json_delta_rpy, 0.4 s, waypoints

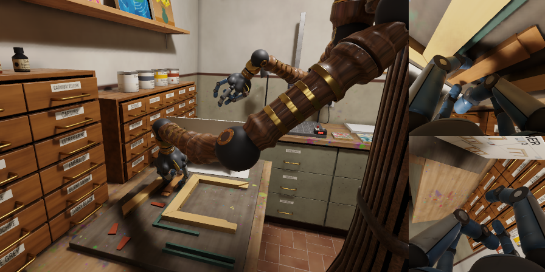R 586 -392 1207, 59 -17 -79, 76 -22 61, 6, tips 0 34 122, 35 0 179, 0 60 179, -35 0 179. L 724 -48 905, 0 -36 -93, 1 93 -36, 6, tips 0 -34 122, 25 0 180, 0 -60 179, -23 0 179. Base. Camera 331 886 1423, 26 -92 -29, -96 -28 2

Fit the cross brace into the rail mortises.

{"right": {"position": {"x": 0.1, "y": 0.2, "z": 0.0}, "thumb": {"thumb_x": 0.0, "thumb_y": -0.1, "thumb_z": -0.4}, "index": {"index_x": 0.4, "index_y": -0.3, "index_z": -0.8}, "middle": {"middle_x": 0.0, "middle_y": 0.1, "middle_z": 0.2}, "ring": {"ring_x": -0.6, "ring_y": 0.6, "ring_z": -0.2}}, "left": {"position": {"x": -0.5, "y": 0.4, "z": 7.9}, "thumb": {"thumb_x": 0.0, "thumb_y": 0.2, "thumb_z": -0.5}, "index": {"index_x": -6.5, "index_y": 0.0, "index_z": -2.7}, "middle": {"middle_x": 0.0, "middle_y": -0.1, "middle_z": -0.1}, "ring": {"ring_x": 5.7, "ring_y": 0.5, "ring_z": -2.8}}, "base": {"forward": 0.2, "left": 0.1, "turn_left": 0.0}}
